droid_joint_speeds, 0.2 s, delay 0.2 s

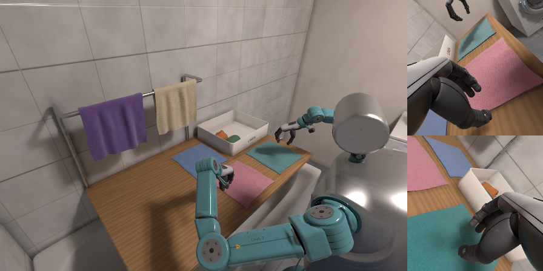R joints 77 87 -54 132 76 -61 30, 471 -311 134, 7 2 -100, 94 33 8, 36, tips 15 21 125, 21 72 125, 4 72 125. L joints 73 48 -49 105 98 -74 -34, 508 152 98, 2 -12 -99, -15 98 -12, 36, tips 15 -21 124, 21 -72 125, 4 -73 125. Torso joints 186. Base. Camera 99 693 762, 61 -60 -51, -71 -71 -1

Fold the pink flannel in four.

[0.26, -0.44, -0.42, 0.28, -0.34, -0.18, 0.28, 0.63, 0.000, 0.000, 0.000, 0.000, 0.000, 0.000, 0.000, 0.000, 0.000, 0.08, 0.20, -0.25, 0.60, -0.53, 0.25, 1.07, 0.62, 0.000, 0.000, 0.000, 0.000, 0.000, 0.000, 0.000, 0.000, 0.000, -0.005, 0.000, 0.000, 0.00]
